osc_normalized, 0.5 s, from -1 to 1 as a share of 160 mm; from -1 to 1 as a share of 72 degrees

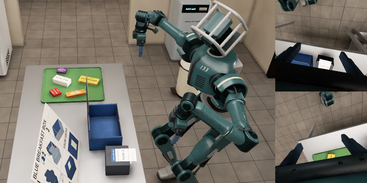R 345 -306 1083, 0 1 -100, 21 98 1, 110. L 394 340 1054, 12 -19 -97, 31 94 -15, 110. Base. Camera 969 1327 2171, -28 -73 -63, -95 31 7

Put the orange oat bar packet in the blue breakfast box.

[0.000, 0.000, 0.000, 0.000, 0.000, 0.000, -1.00, 0.000, 0.000, 0.000, 0.000, 0.000, 0.000, -1.00, 0.630, -0.029, 0.016]
